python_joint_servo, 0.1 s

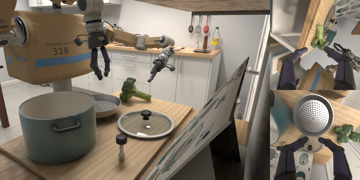R joints 132 14 -111 99 -70 28 71, 417 -129 169, 16 4 -99, -24 97 0, 27, tips 0 -27 145, 0 17 144. L joints 62 52 -52 79 -71 40 -126, 434 213 89, 3 -91 -41, 43 -36 83, 45, tips 0 33 145, 0 -29 146. Torso joints 454. Base. Camera 870 -644 341, -50 80 -32, 85 53 2
right.servo_j([2.306, 0.236, -1.936, 1.721, -1.215, 0.489, 1.245])
right.gripper.move(0.027)
right.move_thumb(0.000, -0.027, 0.145)
right.move_index(0.000, 0.017, 0.144)
left.servo_j([1.086, 0.915, -0.914, 1.378, -1.234, 0.698, -2.192])
left.gripper.move(0.045)
left.move_thumb(0.000, 0.033, 0.145)
left.move_index(0.000, -0.029, 0.146)
torso.move(0.454)
base.move(0.000, 0.000, 0.000)

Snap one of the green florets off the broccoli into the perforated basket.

right.servo_j([2.316, 0.240, -1.948, 1.704, -1.217, 0.495, 1.206])
right.gripper.move(0.037)
right.move_thumb(0.000, -0.029, 0.146)
right.move_index(0.000, 0.028, 0.146)
left.servo_j([1.342, 0.752, -1.202, 1.142, -1.266, 0.767, -2.206])
left.gripper.move(0.051)
left.move_thumb(0.000, 0.034, 0.145)
left.move_index(0.000, -0.034, 0.146)
